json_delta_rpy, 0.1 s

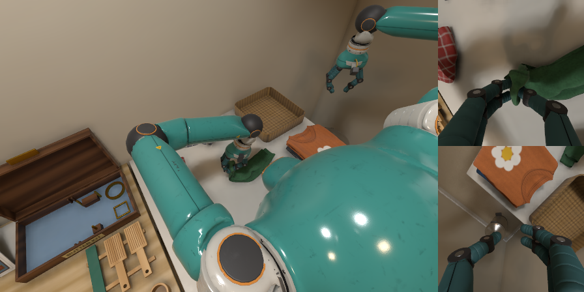R 328 -438 1032, 0 -2 -100, 71 70 -1, 32, tips 0 -25 145, 12 24 147, -12 24 147. L 359 42 864, 13 27 -95, -43 -85 -30, 3, tips 0 16 145, 12 -4 147, -12 -4 146. Base. Camera 1 254 1545, 55 -27 -79, -53 -85 -8

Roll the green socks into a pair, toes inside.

{"left": {"position": {"x": -4.7, "y": -9.8, "z": -5.9}, "rotation": {"roll": 4.5, "pitch": -2.2, "yaw": 0.8}, "grip": 0.00}}
